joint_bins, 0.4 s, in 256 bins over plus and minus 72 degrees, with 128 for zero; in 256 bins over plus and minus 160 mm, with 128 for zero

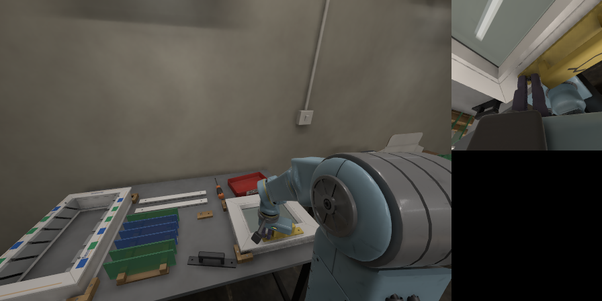R joints 5 2 -5 131 -14 54 10, 371 -57 63, 1 0 -100, -56 -83 0, 7. Torso joints 354. Camera 30 164 557, 90 -20 -40, -22 -98 0

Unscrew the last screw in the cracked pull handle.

130 127 130 129 128 128 53 0 128
